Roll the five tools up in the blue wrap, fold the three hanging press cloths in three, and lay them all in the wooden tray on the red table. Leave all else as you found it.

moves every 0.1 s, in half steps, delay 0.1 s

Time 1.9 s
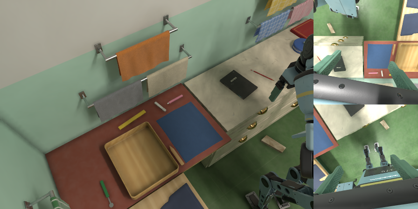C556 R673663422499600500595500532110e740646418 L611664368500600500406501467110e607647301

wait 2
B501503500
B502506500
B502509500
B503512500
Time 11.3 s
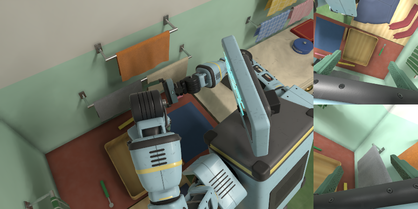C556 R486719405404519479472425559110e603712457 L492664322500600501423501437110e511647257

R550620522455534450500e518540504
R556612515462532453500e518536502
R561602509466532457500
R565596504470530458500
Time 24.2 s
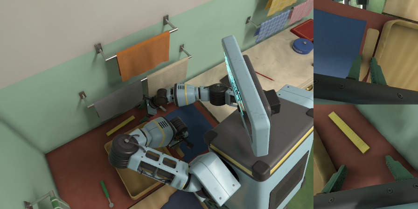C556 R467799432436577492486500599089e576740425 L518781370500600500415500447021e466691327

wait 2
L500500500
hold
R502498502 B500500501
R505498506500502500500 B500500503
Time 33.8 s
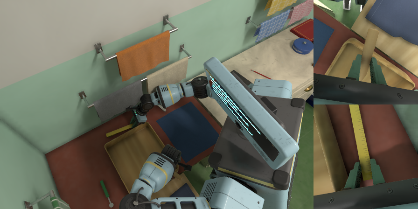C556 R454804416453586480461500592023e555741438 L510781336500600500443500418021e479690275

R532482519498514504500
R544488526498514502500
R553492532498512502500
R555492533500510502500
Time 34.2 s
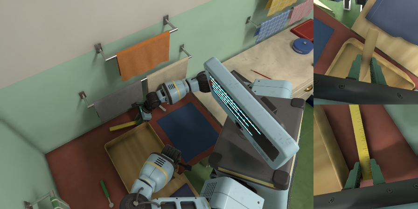C556 R464800422448584485472500596023e565741451 L510781336501600500443500418021e479690275

R557494533500506500500e552492548
R555492531
R555492529
R555494527
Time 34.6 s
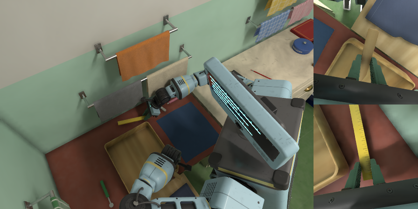C556 R477798429447584487475500597023e577740461 L510781336501600500443500418021e479690275

R555492527
R555492527
R557494527500498500500
R556492525500496498500
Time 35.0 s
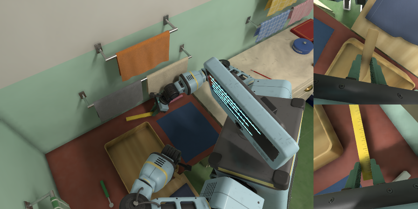C556 R488797434447584487475500597023e586738466 L510781336501600500443500418021e479690275

R556492525500496498500
R556492523500494498500e552478524
R558494523500492498500
R558492523500492498500
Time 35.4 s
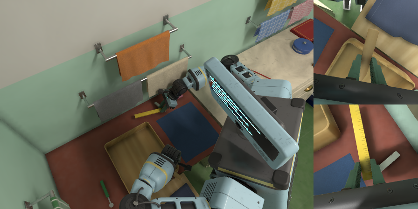C556 R500795439449585485471500596023e598735471 L510781336501600500443500418021e479690275

R558494521500490498500
R556492519502490498500
R544494516502492498500
R529496512500492498500
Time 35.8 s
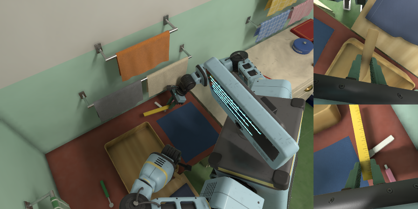C556 R514793444451586482464499593023e612730475 L510780336500600500443500418021e479690275

R514498505
R504500502
hold
hold
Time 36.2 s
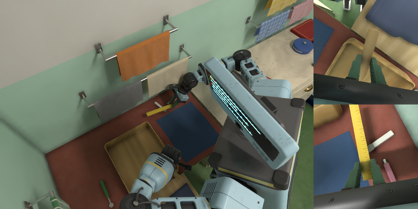C556 R516793445452586480462500592023e614730475 L510781336500600500443500418021e479690275

hold
hold
hold
hold
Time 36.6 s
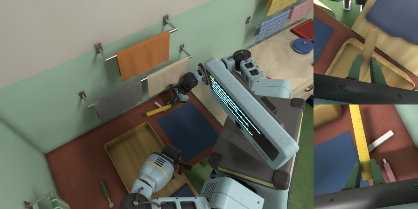C556 R516793445452586480462500592023e614730475 L510781336500600500443500418021e479690275

hold
hold
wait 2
B500500497
B500500487
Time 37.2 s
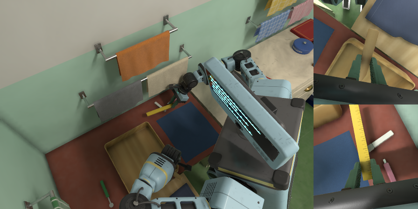C556 R516793445452586480462500593023e614730475 L510781336500600500443500418021e479690276

B500500471
B500500456
B500500444
B500500436
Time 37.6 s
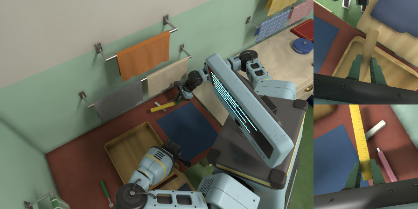C556 R525793451451586484470500595023e625730474 L510781343501600500436500423021e475690285

B500500432
B500500433
B500500438
B500500447
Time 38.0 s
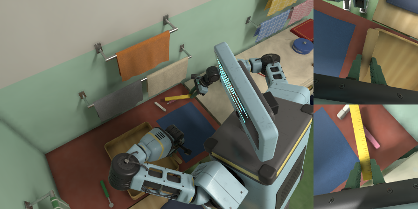C556 R551793464449586495490500599023e654730466 L514781361500600500422500438021e468690312

B500500459
B500500474
B500500489
hold
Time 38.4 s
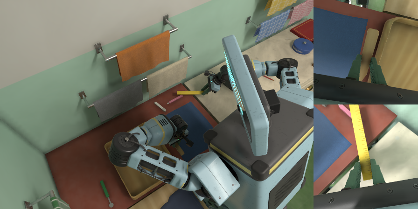C556 R568793469448586501503500600023e671730458 L519780372500600500414500448021e466690329

hold
hold
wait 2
L498500500
L494498499500498500500
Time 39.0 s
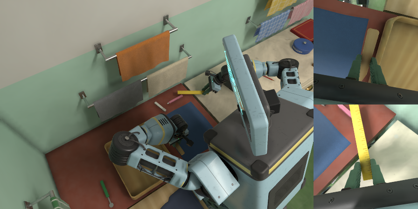C556 R569793469449586501503500600023e671730458 L519781372500600500414500449021e466690330

L490498497500496500500
L484496497500494500500
L478494496500492500500e496488478
L471494494500490500500e493486470
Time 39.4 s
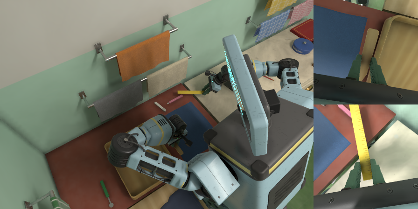C556 R569793469449586501503500600023e671730458 L516780372500600500416500446021e465690327

L465492493500488500500e493490466
L459490491500486500500e494486458
L453488488500482500500e496484454
L448486484500480502500e498480450
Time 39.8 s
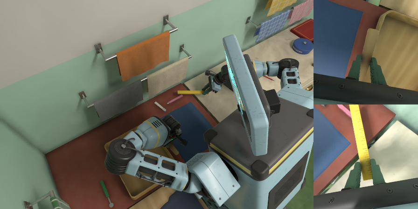C556 R569793470448586501503500600023e671729457 L509778370501600500421501439021e464687320

L446482481498478502500e500484450
L446480479498476500500e501482446
L444478479500476500500e503482442
L444480475500474500500e505486441
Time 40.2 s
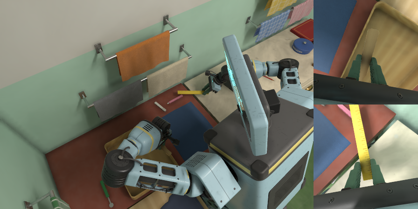C556 R569793469448586501503500600023e671730458 L496774366501600500434501425021e464682304

L445478471500472502500e507488439
L445476469500470502500e509490441
L447476466498470500500e509494443
L451478464498470500500e511494445
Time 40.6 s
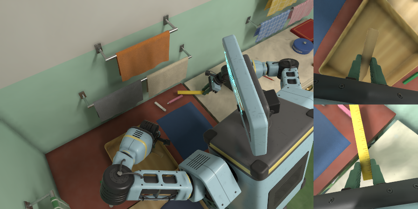C556 R569793469449586501503500600023e671730458 L485770360501600501450501414021e465681294

L455480464500468500500e513498445
L457480462500468500500e515500444
L460480459498468502500e516500448
L464484459498468502500e514508453
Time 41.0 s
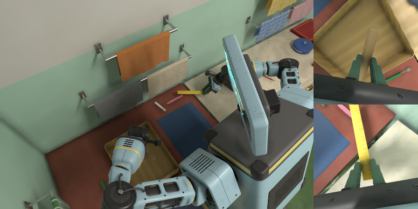C556 R569793469449586501503500600023e671730458 L474765351501600501475501403021e469681278

L466486461500468500500e514512455
L470490460500468500500e514514459
L477492462498468500500e514512459
L483496463498468500500e515512461
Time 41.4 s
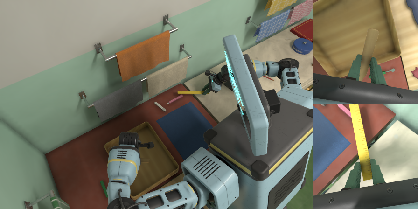C556 R569793469449586501503500600023e671730458 L468762343501600501496501400021e471683270

L487498467500470500500e513518467
L489502469500470500500e513518469
L491508471498468500500e512514471
L498514472498464502500e510518475
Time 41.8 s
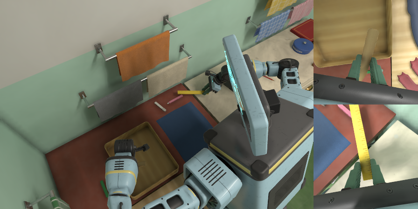C556 R569793469449586501503500600023e671730458 L464762335501600501523500403021e475688260

L510522479500458502500e506540475
L519530492500460500500e496572480
L521526508500472500500e489586491
L519520516500482500500e487584507
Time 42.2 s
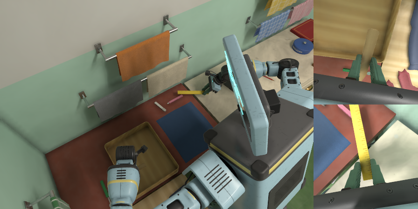C556 R569793469449586501503500600023e671730458 L467767332501600501550500413021e475701256

L522516522498486500500
L524514526498490500500
L524514526500492500500e486546525
L523510530502494500500e486534527
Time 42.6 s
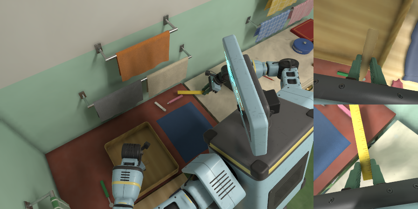C556 R569793469449586501503500600023e671730458 L472771338501600500558500418021e472715261

L525506534500496500500e483532536
L527506534e483530538
L527504536500498500500e483522540
L527504536e484516542
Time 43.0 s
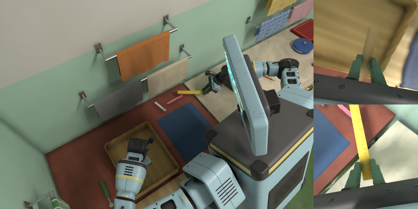C556 R569793470449586501503500600023e671730458 L478772345501600500560500420021e468721269

L525500536e484512542
L525498536500502500500e484506542
L525496534500504500500e484500544
L525492532e485496539
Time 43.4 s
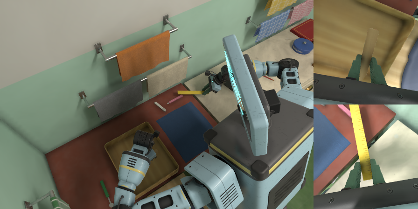C556 R569793469449586501503500600023e671730458 L483772353500600500560500420021e464723279

L523492530500504498500e487494537
L521492528e489488535
L518492525500504500500e491486533
L518492523e490486529
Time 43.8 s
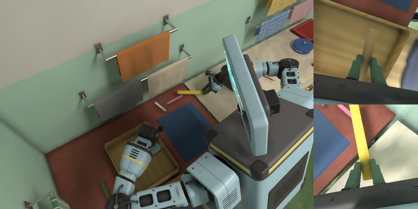C556 R569793469449586501503500600023e671730458 L488770359500600500557500418021e462721287

L516492521502504500500e494484529
L514490519e494482523
L509490515500502500500e496482522
L509492513e496484520
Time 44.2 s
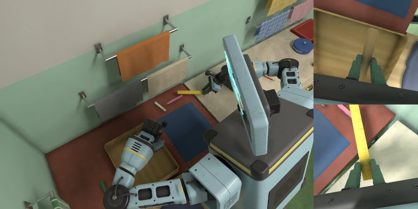C556 R569793469449586501503500600023e671730458 L492768364500600501555500417021e460717293

L507490511500504500500e497484516
L507494509e497486512
L505494508e499486510
L505494506e499488508
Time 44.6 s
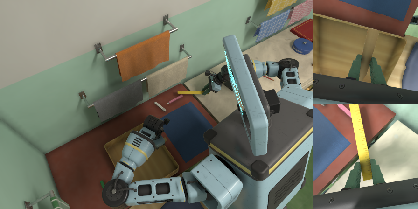C556 R569793469449586501503500600023e671730458 L493767366500600500554500416021e460714296

L503494506e499490506
Le498494502
L500496502500502500500
hold
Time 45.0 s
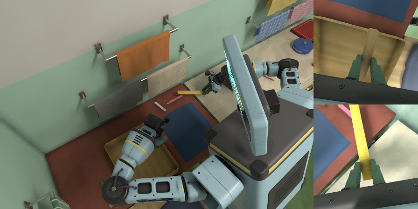C556 R569793469449586501503500600023e671730458 L494766367500600500553500416021e460712297

hold
hold
L514502519
L530506540
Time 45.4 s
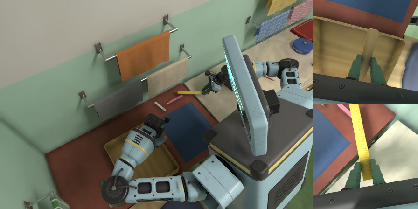C556 R569793469449586501503500600023e671730458 L495766368500600500553500415021e460712299

L541512559
L550518570
L555524574
L552528572e518512593
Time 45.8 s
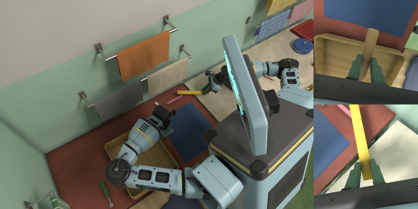C556 R569793469449586501503500600023e671730458 L504769381500600500553500415021e460714314

L550532568502498500500
L550534564
L549538560
L547540558
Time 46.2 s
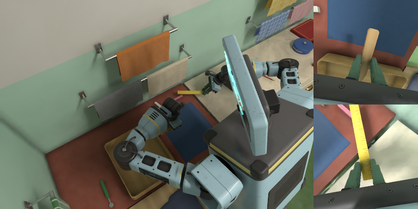C556 R569793469449586501503500600023e671730458 L517777397500600500554500416021e467720337

L547548556
L545554554500500500500
L543562551
L540566545
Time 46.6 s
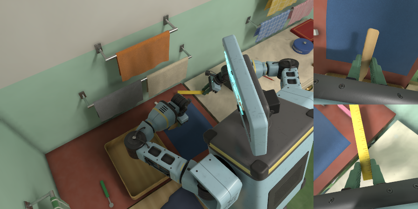C556 R569793469449586501503500600023e671730458 L526787408500600499554500416021e473725348

L531556533
L520538522
L509518511
hold
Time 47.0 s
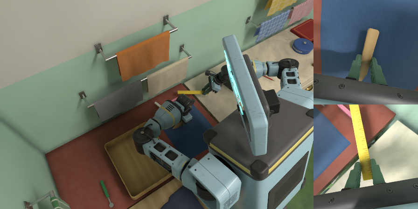C556 R569793469449586501503500600023e671730458 L532798414500600500554500416021e481732356

L500500500
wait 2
L500504500
L500510500
L502518498
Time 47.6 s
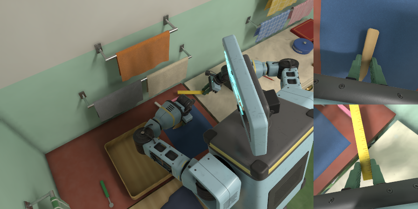C556 R569793469449586501503500600023e671730458 L532798415500600500554500416021e482732356

L502520496
L502518496
L500512498
L500506500
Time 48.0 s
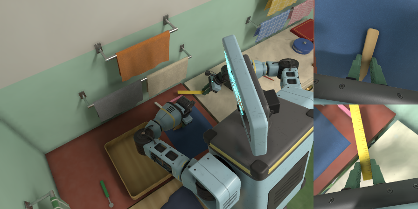C556 R569793469449586501503500600023e671730458 L532802414500600500553500416021e482734356

hold
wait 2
L502502500500502500500
L502504500
L500506500
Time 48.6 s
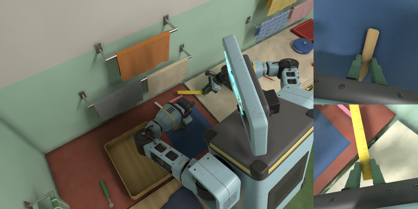C556 R569793469449586501503500600023e671730458 L533803414500600500553500415021e482735356

L500506500
L500506500
L500506500
L500506500
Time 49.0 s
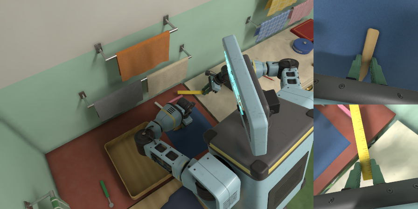C556 R569793469449586501503500600023e671730458 L533805414500600500553500415021e483736356

L500500500
L498500500
hold
hold
